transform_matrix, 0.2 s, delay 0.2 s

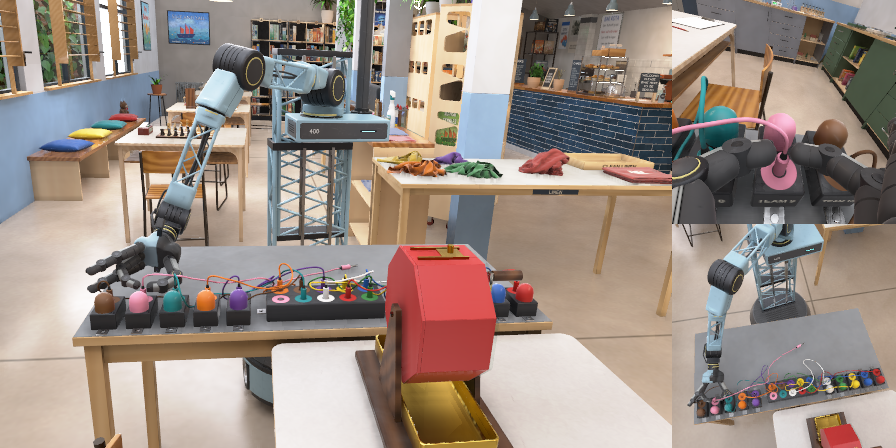R 772 -628 73, 90 -28 -35, -24 -96 15, 13, tips 0 -20 157, 30 113 166, 0 17 158, -30 115 165. Base. Camera 1984 -549 614, -91 29 -31, 30 95 4
matrix: 0.374 -0.238 0.896 0.772 0.056 -0.959 -0.278 -0.628 0.926 0.154 -0.345 0.073; gripper: 0.013; thumb: 0.000 -0.020 0.157; index: 0.030 0.113 0.166; middle: 0.000 0.017 0.158; ring: -0.030 0.115 0.165
base: 0.000 0.000 0.000

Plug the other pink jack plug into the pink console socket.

matrix: 0.405 -0.239 0.882 0.732 -0.011 -0.966 -0.257 -0.616 0.914 0.095 -0.394 0.123; gripper: 0.030; thumb: 0.000 -0.028 0.158; index: 0.030 0.124 0.157; middle: 0.000 0.026 0.160; ring: -0.030 0.125 0.157
